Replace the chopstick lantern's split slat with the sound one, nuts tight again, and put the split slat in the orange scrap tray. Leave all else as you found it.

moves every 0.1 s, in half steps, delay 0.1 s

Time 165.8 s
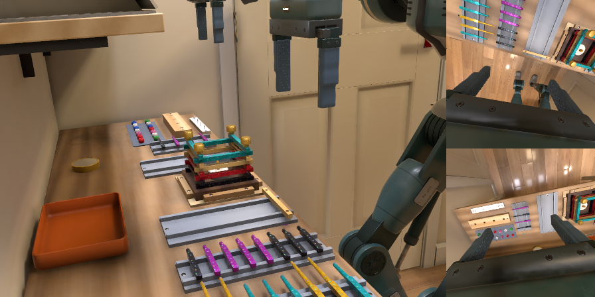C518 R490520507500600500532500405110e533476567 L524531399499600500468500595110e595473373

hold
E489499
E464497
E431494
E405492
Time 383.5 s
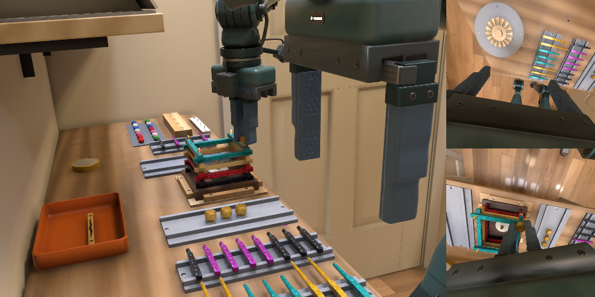C518 R505557434500600500556500417017e536488500 L519531326499600500472500596110e589473297

R500500500500624500500
R500500500500624500500
R500500500500622502500e499492496
R500500500500622500500
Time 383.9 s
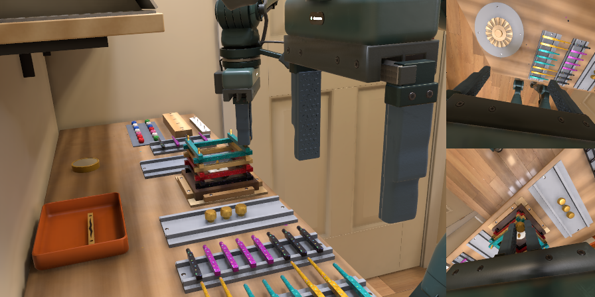C518 R505557434500600500469500405017e536487499 L519531326499600500472500596110e589473297

R500500500500622500500
R500500500500624500500
R500500500500624500500e499492496
R500500500500626500500
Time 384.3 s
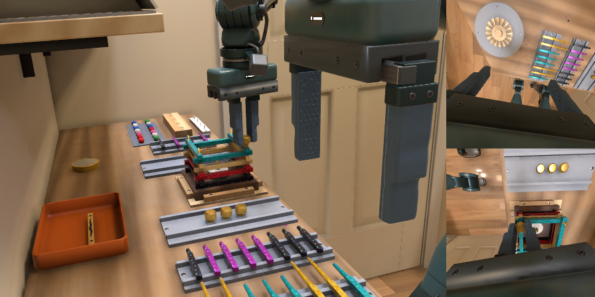C518 R505557434500600500407500464017e536486499 L519531326499600500472500596110e589473297

R498500500500624500500
R498500500500624500500
R498500500500624500500e499492496
R498500500500626500500
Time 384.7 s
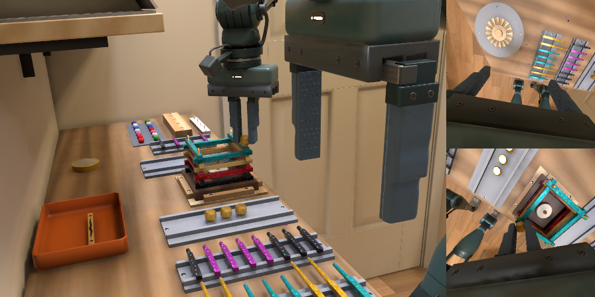C518 R505557434500600500414500551017e536485499 L519531326499600500472500596110e589473297

R498500500500624500500
R498502500500624500500
R498502500500622500500e499490494
R498502502500624500500
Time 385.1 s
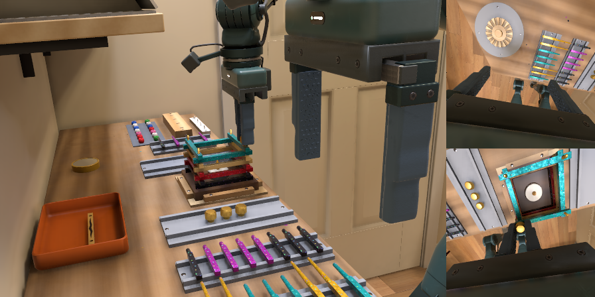C518 R505557433500600500486500599017e536484499 L519531326499600500472500596110e589473297

R498500502502624502500
R498500502502624500500
R496500501500624500500
R498500502500626500500e499492494
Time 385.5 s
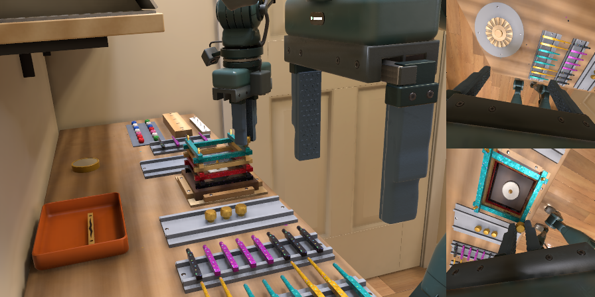C518 R505557433500600500568500573017e536483498 L519531326499600500472500596110e589473297

R498502502502610500510
R498502502502524500500
R498500502500434500500
R500500500500386500500
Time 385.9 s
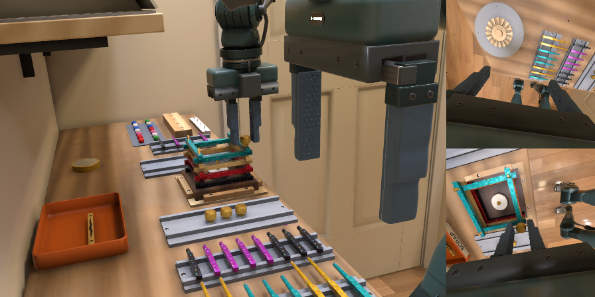C518 R505557434500600500593500537027e536482498 L519531326499600500472500596110e589473297

R500500500500378500500e500502500
R500500500500376500500
R500500500500376500500
R502500500500378500500
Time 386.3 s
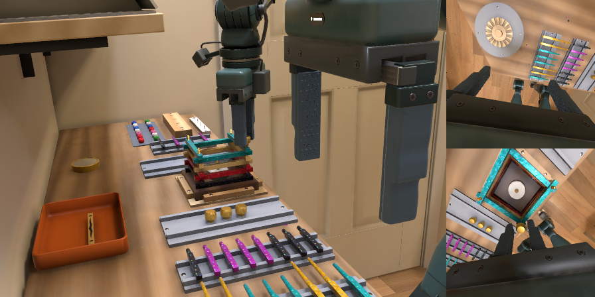C518 R505557434500600500530500595027e536483498 L519531326499600500472500596110e589473297

R500500500500378500500e500502502
R500500500500378500500
R500500500500376500500
R500500500500378500500
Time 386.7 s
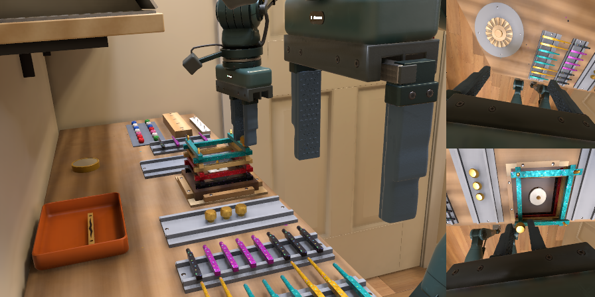C518 R505557434500600500444500583027e536484499 L519531326499600500472500596110e589473297

R500500500500378498500e500500500
R500500500500376498500
R500500498500378500500
R500502500500376500500
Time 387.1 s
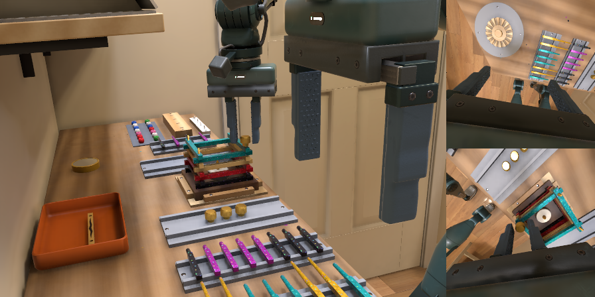C518 R505557434500600500400500509027e536485499 L519531326499600500472500596110e589473297

R500500500500378500500e500502502
R500500500500378500500
R500500500500378500500
R500500500500378498500
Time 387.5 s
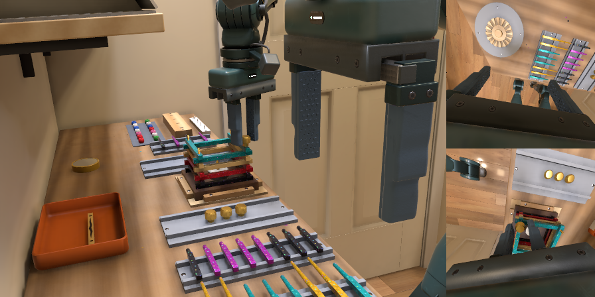C518 R505557434500600500431500428027e536486499 L519531326499600500472500596110e589473297

R500500500500376500500e500500500
R500500500500376500500
R500500500500376500500
R500500500500376500500
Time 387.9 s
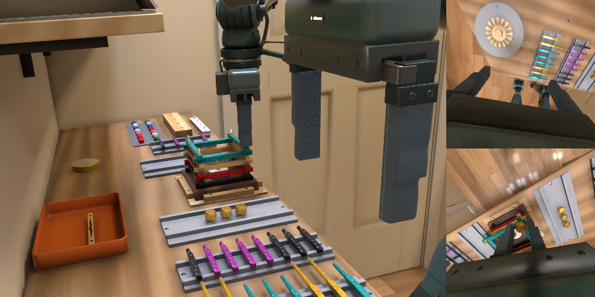C518 R505557434500600500513500401027e536487499 L519531326499600500472500596110e589473297

R500500500500384500484e500502500
R500500500500422500500
R500500500500464500500
R498500500500490500500
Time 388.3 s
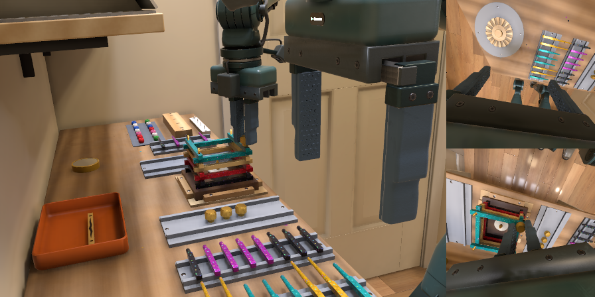C518 R505557434500600500572500431017e536488500 L519531326499600500472500596110e589473297

hold
R500500500500500500492
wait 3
R498500500500550500500
R498500500500600500500e500494498
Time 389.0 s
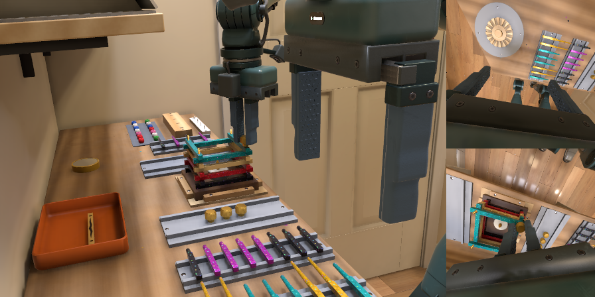C518 R505557434500600500574500433017e536488500 L519531326499600500472500596110e589473297

R500500500500622500500
R500500500500624500500
R500500500500626500500
R500500500500624500500e499492496
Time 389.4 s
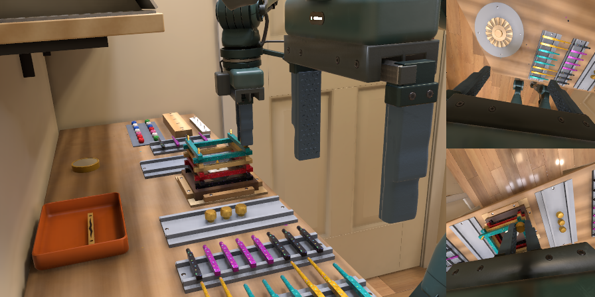C518 R505557434500600500504500400017e536487499 L519531326499600500472500596110e589473297

R500500500500624500500
R500500500500622500500
R500500500500624500500
R500500500500626500500e499492496
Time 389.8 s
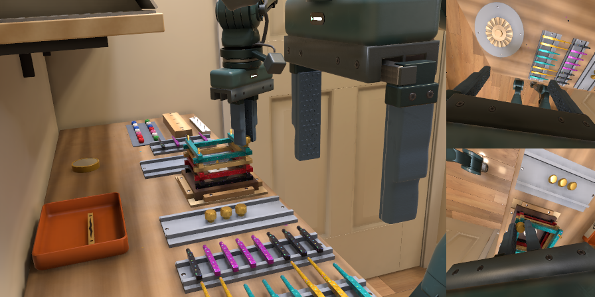C518 R505557434500600500424500435017e536486499 L519531326499600500472500596110e589473297

R498500500500624500500
R498500500500624500500
R498500500500624500500
R498500500500624500500e499492496
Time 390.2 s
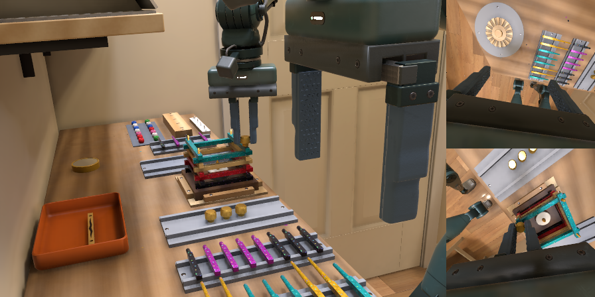C518 R505557434500600500402500519017e536485499 L519531326499600500472500596110e589473297

R498500500500624500500
R498500500500624500500
R498502500500626502500
R498502502500624502500e499494496
